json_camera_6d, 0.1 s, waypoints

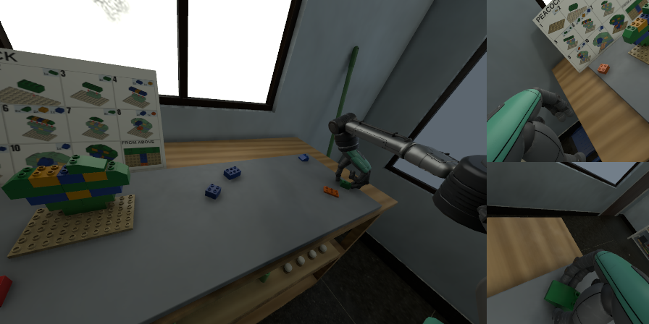R 383 72 603, -17 83 53, 88 37 -30, 36, tips 15 20 124, 24 72 125, 6 71 125, -10 40 66, -22 39 60. L -490 68 -50, -19 83 52, 36 55 -75, 54, tips 15 -12 124, 24 -81 126, 6 -82 125, -10 -40 66, -22 -39 59. Base. Head -28 12. Camera 340, 19 -83 -52
{"right": {"position": [0.383, 0.072, 0.603], "rotation": [0.450, -0.408, 0.795, 0.876, 0.375, -0.303], "gripper": 0.036, "thumb": [0.015, 0.020, 0.124], "index": [0.024, 0.072, 0.125], "middle": [0.006, 0.071, 0.125], "ring": [-0.010, 0.040, 0.066], "little": [-0.022, 0.039, 0.060]}, "left": {"position": [-0.490, 0.068, -0.050], "rotation": [0.915, -0.045, 0.401, 0.357, 0.551, -0.754], "gripper": 0.054, "thumb": [0.015, -0.012, 0.124], "index": [0.024, -0.081, 0.126], "middle": [0.006, -0.082, 0.125], "ring": [-0.010, -0.040, 0.066], "little": [-0.022, -0.039, 0.059]}, "base": [0.000, 0.000, 0.000], "head": [-0.497, 0.206]}

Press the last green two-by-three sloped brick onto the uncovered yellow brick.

{"right": {"position": [0.383, 0.072, 0.603], "rotation": [0.455, -0.404, 0.793, 0.873, 0.376, -0.310], "gripper": 0.029, "thumb": [0.015, 0.024, 0.124], "index": [0.024, 0.067, 0.125], "middle": [0.006, 0.066, 0.125], "ring": [-0.010, 0.041, 0.065], "little": [-0.021, 0.039, 0.060]}, "left": {"position": [-0.490, 0.068, -0.049], "rotation": [0.915, -0.045, 0.401, 0.357, 0.551, -0.754], "gripper": 0.055, "thumb": [0.015, -0.012, 0.124], "index": [0.024, -0.082, 0.126], "middle": [0.006, -0.082, 0.125], "ring": [-0.010, -0.041, 0.065], "little": [-0.021, -0.039, 0.059]}, "base": [0.000, 0.000, 0.000], "head": [-0.487, 0.202]}
